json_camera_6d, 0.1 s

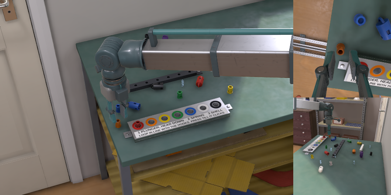R -85 51 1457, 5 74 67, 83 -40 38, 25. Base. Camera 1059, -5 -74 -67
{"arm": {"position": [-0.085, 0.051, 1.457], "rotation": [-0.553, -0.542, 0.633, 0.832, -0.401, 0.384], "gripper": 0.025}, "base": [0.000, 0.000, 0.000]}

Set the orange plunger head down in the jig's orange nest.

{"arm": {"position": [-0.089, 0.051, 1.459], "rotation": [-0.641, -0.495, 0.587, 0.767, -0.457, 0.451], "gripper": 0.025}, "base": [0.000, 0.000, 0.000]}
